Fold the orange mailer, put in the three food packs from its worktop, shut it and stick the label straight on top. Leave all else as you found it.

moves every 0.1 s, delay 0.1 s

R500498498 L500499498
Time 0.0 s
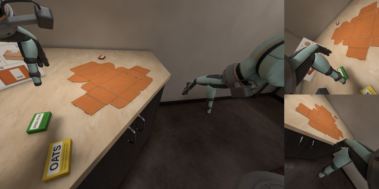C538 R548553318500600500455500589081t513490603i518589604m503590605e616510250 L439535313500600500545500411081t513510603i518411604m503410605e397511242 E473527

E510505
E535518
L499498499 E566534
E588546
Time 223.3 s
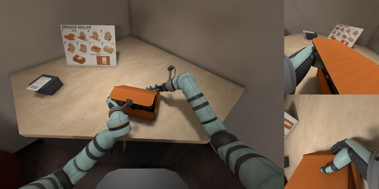C548 R507609361402519494513584552063t512501605i517577605m503578606e574604285 L469605343530547583592508462000t524461602i516453607m503460602e427621256 E500545

Rm500499499 L492496486t499502500i500498500m500497500e501505483
R500498498 L482494477t499502500i500497500m500497500e497507471
L469493485t497506500i500490500m500493501e489504474
L458493499t492515501i501488497m500487502
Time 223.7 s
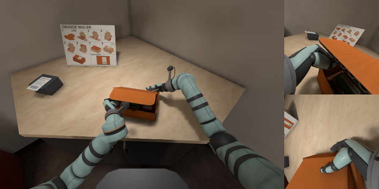C548 R507609360402519494512584552063t512501605i517577605m503577605e574604284 L465604338530547583592508462000t524465603i516453607m503457602e426623249 E500545

Rm500500501 L451493508t489523501i501481498m500481503
L453494511t488528499i501483498m500479502e467490497
L471496507t490530497i501484500m500480501e479493500
Lt492528494i501486500m500482500e493497500
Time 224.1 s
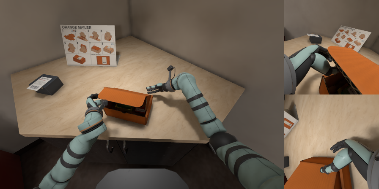C548 R507609360402519494512584552063t512501605i517577605m503577605e574604285 L446601340531547583592508461041t515489604i517434605m503438605e414620245 E500545

Lt500508499m500489500
Lt504495502
Lt504490504
L500499499
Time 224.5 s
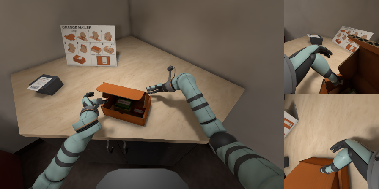C548 R507609360402519494513584552063t512501605i517577605m503577606e574604285 L444601341530547583592508462074t510508602i518421605m503421605e412620245 E500545

hold
L499500500
hold
hold
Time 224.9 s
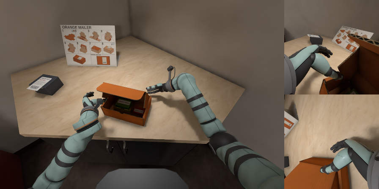C548 R507609360402519494513584552063t512501605i517577605m503577606e574604285 L444601341530547583592508462068t512502605i518421605m503421605e412620245 E500545

hold
L487497490
L471495484e476493480
L461489493e469487488
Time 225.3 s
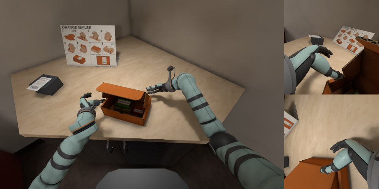C548 R507609360402518494512584552063t512501605i517577605m503577606e574604284 L439601338530547583592508462068t512502605i518421605m503421605e410619242 E500545

L458484504500501500500e468483499
L472484507497507502500e466479503
L488487504495513504500e465475504
L497487502494516504500
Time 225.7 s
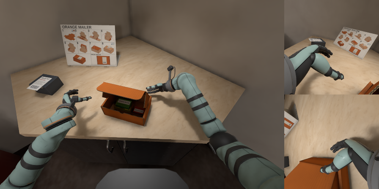C548 R507609360402519494513584552063t512501605i517577605m503577606e575604285 L426595340536550579589508454068t512502605i518420605m503421605e396612240 E500545

R499499498499500500500 L499487500493517504500
R492498496497500500500 L501486500493518504500
R484497494495500500500 L502486500494518504500
R481497494493500500500 L502486501494517505500
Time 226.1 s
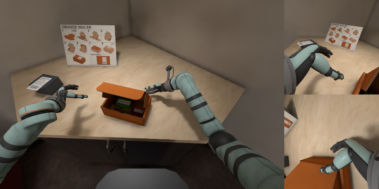C548 R504609360402519493513586550063t512501605i517577605m503577606e574604285 L426591340551560561573508432068t512502605i518420605m503421605e381598242 E500545

R482497493493500500500 L503486501493517505500
R485498493495500500500 L504486501493517504500
R489498493497500500500 L504485501493518504500
R493499492 L504485500493518504500
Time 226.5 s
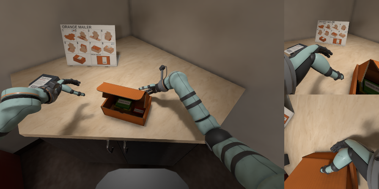C548 R497608357402518491513590542063t512501605i517577605m503577606e571603287 L427586340560569540552504415068t512502605i518420605m503421605e372582245 E500545

R496499492 L505486500494517504500
R498499495 L506487501494517504500
L506487501493517504500
R501499499 L507488501493517504500
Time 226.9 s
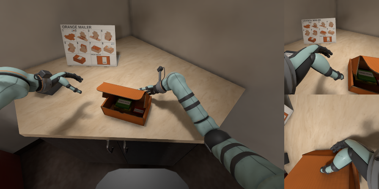C548 R495608355402518491513590541063t512501605i517577605m504577606e570603287 L429580340563576516528497404068t512501605i518420605m503421605e367568250 E500545

L508488500494518504500
L508489500494518504500
L512490500494517505500
L528487498498514507500
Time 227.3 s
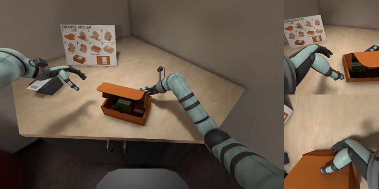C548 R495608355402518491513590541063t512501605i517577605m504577606e570604287 L432576340559580492502488401068t512501605i518420605m503421605e368561259 E500545

L545484496503511509500
L554486495505509509500e520498539
L556490494505509508500e525501541
L556493494505509508500
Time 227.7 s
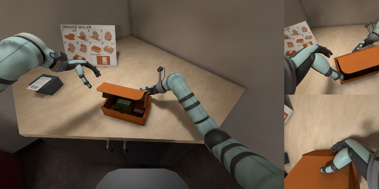C548 R495608355402518491513590541063t512501605i517577605m504577606e570604286 L451571339546588486486491401068t512501605i518420605m503421605e375559274 E500545

L556494495505509508500
L556493495506509509500
L551493495505508508500
L532495496503505504500
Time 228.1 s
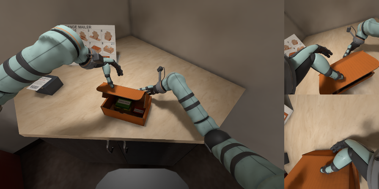C548 R495608354402518491513590541063t512501605i517577605m504577606e570604286 L475569337531594487474496404068t512501605i518420605m503421605e389555292 E500545

L510498497501502501500
hold
hold
hold
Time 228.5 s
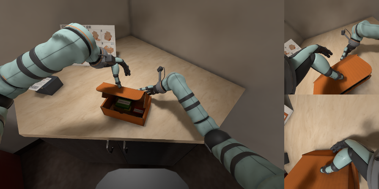C548 R495608354402518491513590541063t512501605i517577605m504577606e570604286 L480569336528595488471496404068t512501605i518420605m503421605e395553297 E500545

hold
Rm500500499 L502498500
R501498499
R501498499
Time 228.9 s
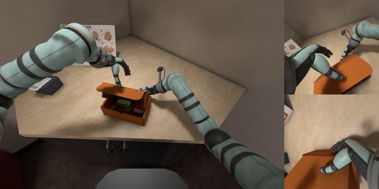C548 R495608354402518491513590541063t512501605i517577605m504577605e570604286 L480569337528595488471496404068t512501605i518420605m503421605e395554297 E500545

hold
hold
L499510493503500499500e497515495
L497521488505500498500e492526489
L495522485507500498500
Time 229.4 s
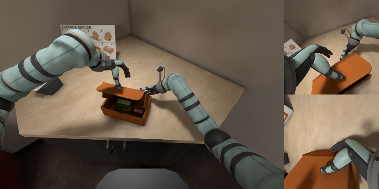C548 R495608355402518491513590541063t512501605i517577605m504577605e570604286 L479573335529595490471499404068t512501605i518420605m503421605e394556296 E500545

R500499498501500500500 L495520483507500498500
R499499497507500498500 L496519483506500498500
R499500495512501497500 L496519485504500499500
R500500496509500498500 L497519487502500500500t501500499
